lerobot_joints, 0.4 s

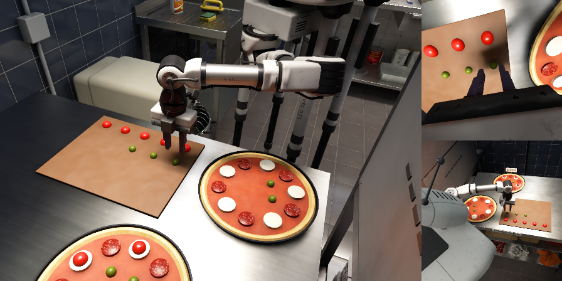R joints -73 108 84 115 72 88 108, 662 98 68, 0 0 -100, -49 87 0, 32. Torso joints 599. Base. Camera 1020 640 614, -52 -58 -63, -76 64 4
{"j1.pos": -72.8, "j2.pos": 107.5, "j3.pos": 83.7, "j4.pos": 114.8, "j5.pos": 71.7, "j6.pos": 88.3, "j7.pos": 107.9, "grip.pos": 29, "t1.pos": 599.1, "forward.pos": 0.0, "left.pos": 0.0, "turn_left.pos": 0.0}

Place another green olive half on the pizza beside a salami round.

{"j1.pos": -57.0, "j2.pos": 108.6, "j3.pos": 87.8, "j4.pos": 106.8, "j5.pos": 71.8, "j6.pos": 86.6, "j7.pos": 100.9, "grip.pos": 29, "t1.pos": 599.2, "forward.pos": -0.1, "left.pos": 0.0, "turn_left.pos": 0.0}
